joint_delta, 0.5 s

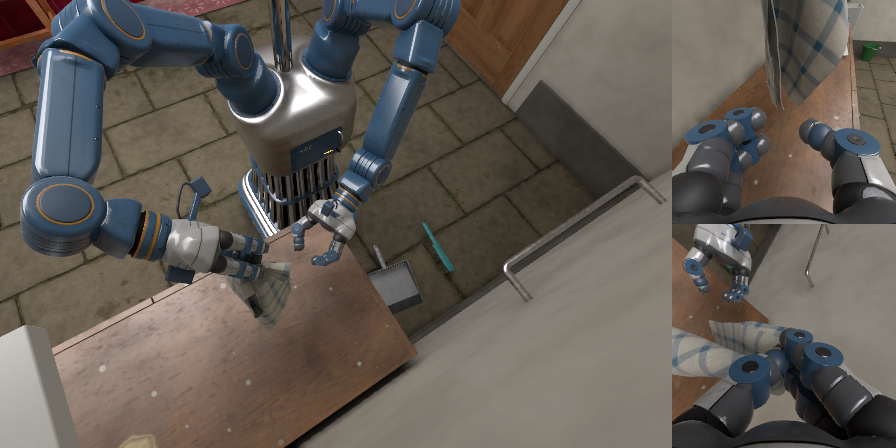R joints 41 29 26 60 24 79 -64, 559 -343 1191, 42 70 -57, 59 27 76, 0, tips 0 -2 114, 17 5 118, -20 7 119. L joints -17 55 10 99 117 29 -75, 528 -225 977, 34 -87 -34, -93 -37 0, 28, tips 0 26 114, 15 -25 116, -15 -25 116. Torso joints 145. Camera 742 -346 1675, -31 26 -91, 52 85 7

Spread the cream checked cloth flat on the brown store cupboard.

Rt500507495i498494496m505491495 L496504499494506498498507t500504502i500497501m500497501
